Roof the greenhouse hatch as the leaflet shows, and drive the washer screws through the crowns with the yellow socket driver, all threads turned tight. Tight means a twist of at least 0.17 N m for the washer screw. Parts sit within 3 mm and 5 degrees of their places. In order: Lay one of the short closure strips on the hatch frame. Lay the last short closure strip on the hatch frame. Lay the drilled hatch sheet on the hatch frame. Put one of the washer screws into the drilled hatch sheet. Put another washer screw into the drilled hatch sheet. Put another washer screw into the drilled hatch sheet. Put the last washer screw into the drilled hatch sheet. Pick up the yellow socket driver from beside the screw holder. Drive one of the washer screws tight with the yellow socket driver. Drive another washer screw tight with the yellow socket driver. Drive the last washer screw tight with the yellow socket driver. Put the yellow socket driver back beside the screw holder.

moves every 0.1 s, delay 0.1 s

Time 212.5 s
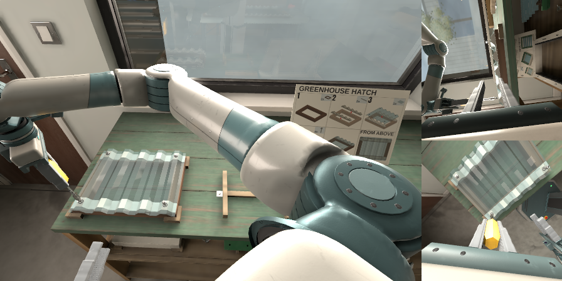C544 R394618331500600500569500428028e473560360 L426642297504499600500600501040e427645144 E455544

R502499500500429501500e500495501
R502498500500429501500
R502498500500429501500
R502498500500429500500
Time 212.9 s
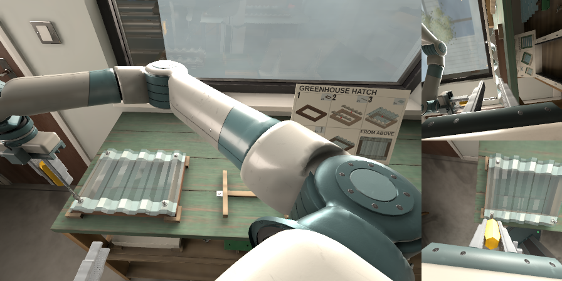C544 R394618331500600500600500503028e473558361 L426642297504499600500600500040e427645144 E455544

R502500500500433500500
R501503500500453500500
R501507500500475501500
R501506500
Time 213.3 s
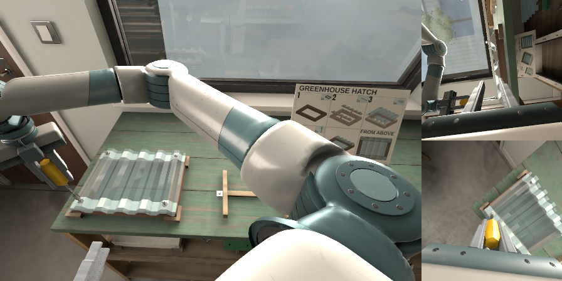C544 R394618331500600500575500567028e473557361 L426642297504499600500600501040e428645145 E455544

hold
R502500500500500500500
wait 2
R501499499500523499500e498499498
R501499499500546499500
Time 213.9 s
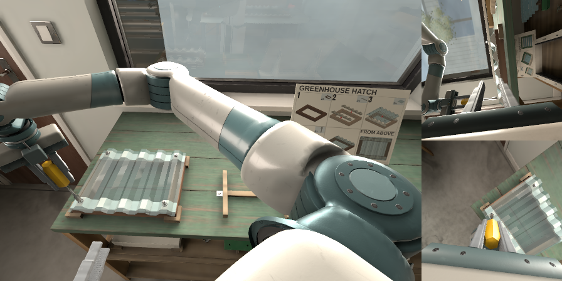C544 R394620331499600500572500569028e474559361 L426642297504499600500600501040e427645145 E455544

R501500499500564499500
R501500499500569500500e499502499
R501500500499571500500
R501500500499571500500
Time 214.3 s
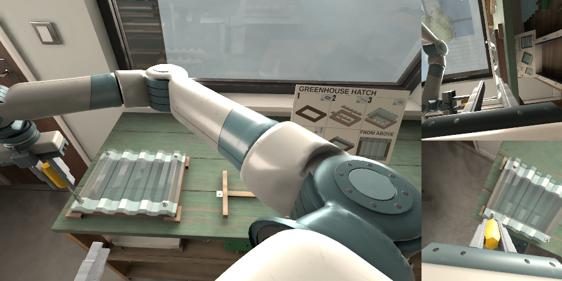C544 R394621331500600500599500515028e473560361 L426643297504499600500600501040e427645144 E455544

R501500500499571500500
R501500500500571500500
R501500500500571500500e499503499
R501499500500571500500
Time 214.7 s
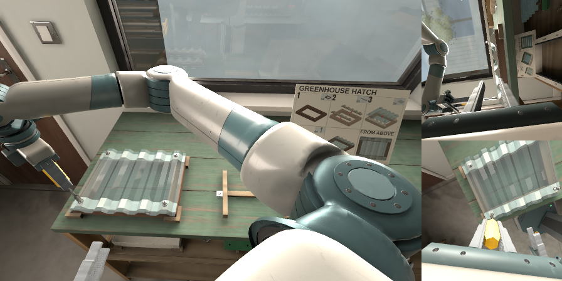C544 R394620331500600500583500445028e473561361 L426642297504499600500600501040e427645145 E455544

R501500500499571500500
R501500500499571500500
R501500500500571500500
R501500500500571500500
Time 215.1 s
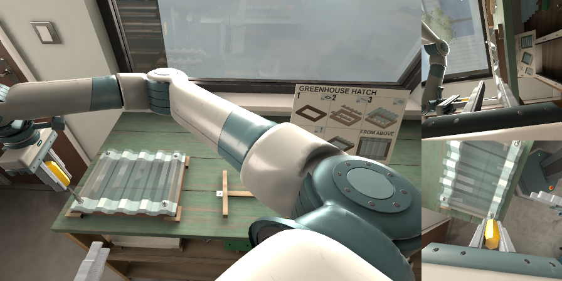C544 R394620331500600500504500400028e473562360 L426642297504499600500600501040e427645145 E455544

R502500500500571500500e500506499
R502499500500571500500
R502499500500571500500
R502500500499571500500e498507498
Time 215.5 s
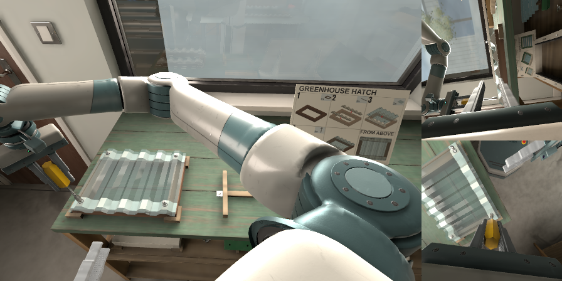C544 R394620331500600500428500430028e473565360 L426642297504499600500600501040e427645145 E455544

R502500500500571500500
R502499500500565500500
R502495500500539500500
R501491500500507500500
